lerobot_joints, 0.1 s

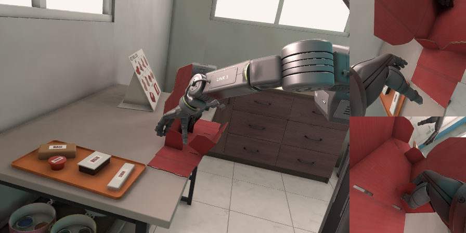R joints 71 36 -95 85 81 -28 -30, 581 -69 827, 29 2 -96, 29 95 10, 0, tips 16 30 101, 17 40 105, 3 35 104, -9 33 100, -20 39 92. L joints 103 50 -123 96 75 -38 22, 576 241 903, -1 18 -98, -85 51 10, 81, tips 12 11 103, 18 -89 104, 3 -89 105, -11 -90 102, -24 -88 86. Torso joints 711. Base. Camera 407 1018 1261, 21 -92 -34, -96 -26 12
{"right_j1.pos": 70.9, "right_j2.pos": 36.0, "right_j3.pos": -95.0, "right_j4.pos": 84.8, "right_j5.pos": 81.3, "right_j6.pos": -27.5, "right_j7.pos": -30.0, "right_grip.pos": 0, "right_thumb_x.pos": 15.5, "right_thumb_y.pos": 30.2, "right_thumb_z.pos": 101.2, "right_index_x.pos": 17.5, "right_index_y.pos": 39.9, "right_index_z.pos": 104.7, "right_middle_x.pos": 3.4, "right_middle_y.pos": 35.3, "right_middle_z.pos": 104.0, "right_ring_x.pos": -9.3, "right_ring_y.pos": 33.0, "right_ring_z.pos": 100.0, "right_little_x.pos": -20.4, "right_little_y.pos": 38.6, "right_little_z.pos": 91.5, "left_j1.pos": 102.8, "left_j2.pos": 49.9, "left_j3.pos": -123.2, "left_j4.pos": 96.2, "left_j5.pos": 75.5, "left_j6.pos": -38.4, "left_j7.pos": 21.6, "left_grip.pos": 100, "left_thumb_x.pos": 12.4, "left_thumb_y.pos": 10.7, "left_thumb_z.pos": 103.2, "left_index_x.pos": 17.7, "left_index_y.pos": -89.2, "left_index_z.pos": 104.0, "left_middle_x.pos": 3.1, "left_middle_y.pos": -89.4, "left_middle_z.pos": 105.1, "left_ring_x.pos": -10.6, "left_ring_y.pos": -89.9, "left_ring_z.pos": 101.7, "left_little_x.pos": -24.1, "left_little_y.pos": -88.2, "left_little_z.pos": 85.6, "t1.pos": 711.4, "forward.pos": 0.0, "left.pos": 0.0, "turn_left.pos": 0.0}

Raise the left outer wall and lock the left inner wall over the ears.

{"right_j1.pos": 70.1, "right_j2.pos": 35.2, "right_j3.pos": -95.0, "right_j4.pos": 83.4, "right_j5.pos": 82.6, "right_j6.pos": -27.3, "right_j7.pos": -31.5, "right_grip.pos": 0, "right_thumb_x.pos": 18.5, "right_thumb_y.pos": 63.7, "right_thumb_z.pos": 80.4, "right_index_x.pos": 14.3, "right_index_y.pos": 16.3, "right_index_z.pos": 90.7, "right_middle_x.pos": 5.6, "right_middle_y.pos": 25.5, "right_middle_z.pos": 97.6, "right_ring_x.pos": -9.0, "right_ring_y.pos": 32.1, "right_ring_z.pos": 99.5, "right_little_x.pos": -22.7, "right_little_y.pos": 39.3, "right_little_z.pos": 91.9, "left_j1.pos": 99.0, "left_j2.pos": 44.9, "left_j3.pos": -123.3, "left_j4.pos": 88.1, "left_j5.pos": 76.8, "left_j6.pos": -36.4, "left_j7.pos": 15.4, "left_grip.pos": 99, "left_thumb_x.pos": 12.9, "left_thumb_y.pos": 10.5, "left_thumb_z.pos": 103.4, "left_index_x.pos": 18.2, "left_index_y.pos": -89.1, "left_index_z.pos": 104.0, "left_middle_x.pos": 3.2, "left_middle_y.pos": -89.6, "left_middle_z.pos": 105.1, "left_ring_x.pos": -10.6, "left_ring_y.pos": -89.9, "left_ring_z.pos": 101.7, "left_little_x.pos": -24.1, "left_little_y.pos": -88.3, "left_little_z.pos": 85.6, "t1.pos": 710.8, "forward.pos": 0.0, "left.pos": 0.1, "turn_left.pos": 0.0}
